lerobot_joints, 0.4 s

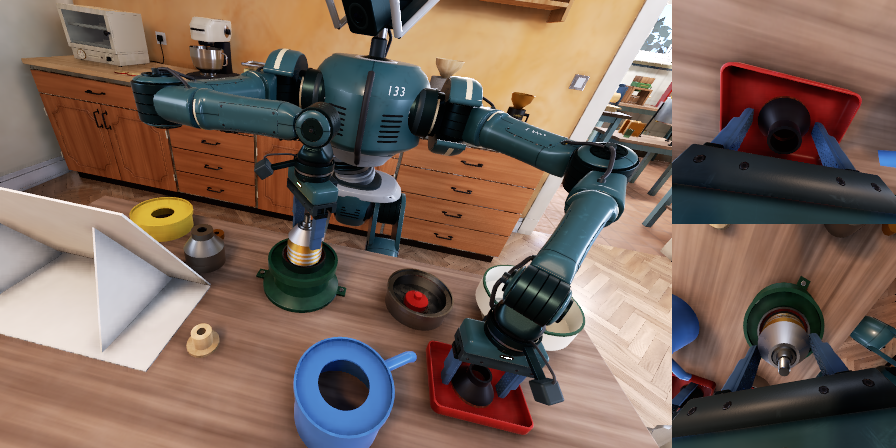R joints 90 27 -86 113 -89 94 -44, 378 -59 141, 0 -2 -100, -76 -64 1, 68. L joints 91 43 -112 79 -85 70 -145, 530 280 18, 0 0 -100, 0 -100 0, 82. Torso joints 317. Base. Camera 852 40 481, -84 -8 -54, -17 98 13
{"right_j1.pos": 89.6, "right_j2.pos": 27.1, "right_j3.pos": -86.5, "right_j4.pos": 112.8, "right_j5.pos": -89.2, "right_j6.pos": 94.2, "right_j7.pos": -44.4, "right_grip.pos": 62, "left_j1.pos": 90.9, "left_j2.pos": 43.2, "left_j3.pos": -111.5, "left_j4.pos": 79.4, "left_j5.pos": -84.9, "left_j6.pos": 69.6, "left_j7.pos": -144.8, "left_grip.pos": 74, "t1.pos": 317.1, "forward.pos": 0.0, "left.pos": 0.0, "turn_left.pos": 0.0}

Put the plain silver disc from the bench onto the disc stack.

{"right_j1.pos": 88.3, "right_j2.pos": 27.2, "right_j3.pos": -87.5, "right_j4.pos": 113.0, "right_j5.pos": -91.0, "right_j6.pos": 93.1, "right_j7.pos": -44.5, "right_grip.pos": 53, "left_j1.pos": 90.9, "left_j2.pos": 43.2, "left_j3.pos": -111.5, "left_j4.pos": 79.4, "left_j5.pos": -84.9, "left_j6.pos": 69.6, "left_j7.pos": -144.8, "left_grip.pos": 74, "t1.pos": 317.2, "forward.pos": -0.1, "left.pos": 0.0, "turn_left.pos": 0.0}
